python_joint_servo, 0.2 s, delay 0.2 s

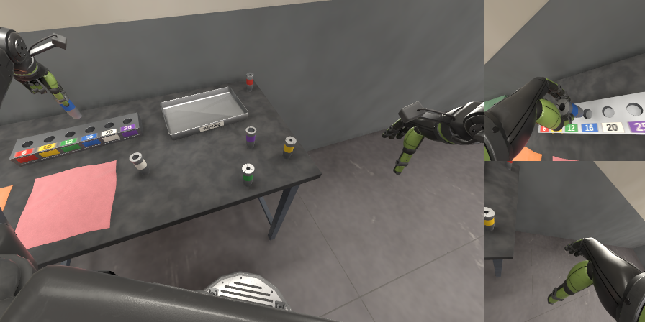R joints 73 71 -64 121 -119 78 -127, 471 -306 178, 1 -1 -100, 100 -9 1, 96, tips 15 -12 123, 21 106 124, 4 106 125, -13 107 122, -28 104 102. L joints 67 65 -41 57 44 -78 36, 525 667 177, 0 -1 -100, -61 -79 1, 23, tips 15 -26 124, 24 -64 126, 6 -64 125, -10 -43 56, -22 -42 51. Torso joints 430. Base. Head 10 52. Camera 95 16 542, 61 10 -79, 17 -99 0
right.servo_j([1.275, 1.245, -1.110, 2.104, -2.085, 1.369, -2.219])
right.gripper.move(0.096)
right.move_thumb(0.015, -0.012, 0.123)
right.move_index(0.021, 0.106, 0.124)
right.move_middle(0.004, 0.106, 0.125)
right.move_ring(-0.013, 0.107, 0.122)
right.move_little(-0.028, 0.104, 0.102)
left.servo_j([1.171, 1.130, -0.717, 1.003, 0.773, -1.353, 0.635])
left.gripper.move(0.023)
left.move_thumb(0.015, -0.026, 0.124)
left.move_index(0.024, -0.064, 0.126)
left.move_middle(0.006, -0.064, 0.125)
left.move_ring(-0.010, -0.043, 0.056)
left.move_little(-0.022, -0.042, 0.051)
torso.move(0.430)
base.move(0.000, 0.000, 0.000)
head.move(0.167, 0.908)

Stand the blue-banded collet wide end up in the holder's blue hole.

right.servo_j([1.276, 1.246, -1.110, 2.106, -2.084, 1.371, -2.218])
left.servo_j([1.170, 1.133, -0.715, 1.007, 0.776, -1.354, 0.636])
left.gripper.move(0.008)
left.move_thumb(0.017, -0.049, 0.117)
left.move_index(0.022, -0.051, 0.121)
left.move_middle(0.006, -0.052, 0.120)
base.move(-0.002, 0.004, -0.014)
